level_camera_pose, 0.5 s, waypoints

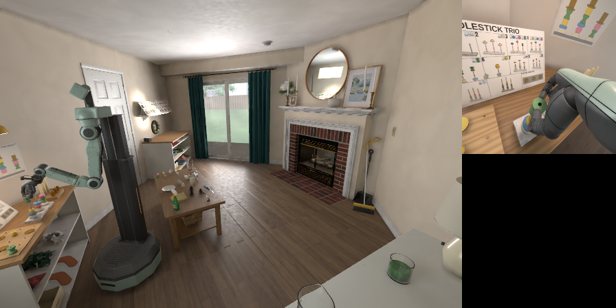R -1561 670 1290, -12 95 -30, -92 1 40, 16, tips 24 32 129, 24 80 130, 8 54 76, -13 52 67. Base. Camera 853, -1 29 96, 100 4 0
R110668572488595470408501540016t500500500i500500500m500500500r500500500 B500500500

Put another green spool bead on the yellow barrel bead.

R110677573487595470408500540001t500507497i501491497m500499500r500499500
